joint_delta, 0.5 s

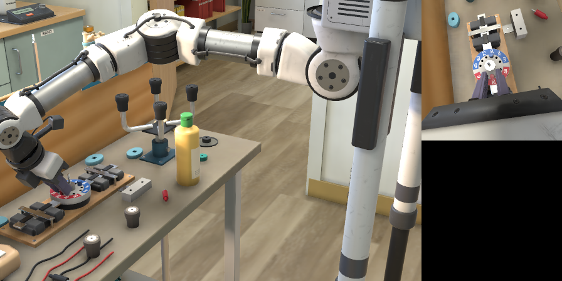R joints -12 98 -115 69 96 -103 -18, 710 303 56, 5 -56 -82, -100 -8 0, 18. Torso joints 620. Base. Camera -150 992 641, 52 -75 -41, -82 -57 -1

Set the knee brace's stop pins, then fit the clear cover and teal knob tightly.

R510535511521517483489512
